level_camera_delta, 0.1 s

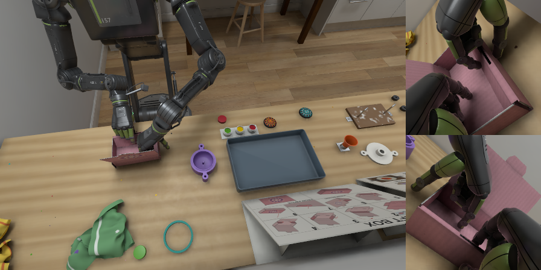R -282 727 417, 7 93 -35, 22 -36 -91, 11, tips 16 29 123, 15 65 125, 6 44 69, -10 41 62, -21 40 56. L -196 731 367, 8 99 -13, 98 -5 20, 63, tips 15 9 124, 15 -96 126, 6 -43 74, -10 -40 66, -24 -38 60. Base. Camera 749, 0 86 51, 100 0 0

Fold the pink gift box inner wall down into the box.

R501501500496500499489t501512497i502488497m500500500r499501500l500500500 L502511502503500496497t500500500i503505501m500500500r500500500l500500500 B500500500
